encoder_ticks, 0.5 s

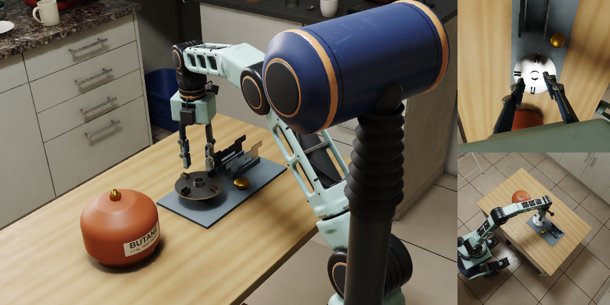R joints -3 40 -9 66 6 75 -133, 631 -18 120, 0 0 -100, -79 -62 0, 48. Torso joints 227. Base. Camera -485 600 894, 73 -46 -51, -56 -83 -4
2011,2499,1945,2796,2118,2902,530,48,227,0,0,2048

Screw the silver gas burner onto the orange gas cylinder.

2008,2509,1952,2859,2117,2830,532,48,227,0,0,2048
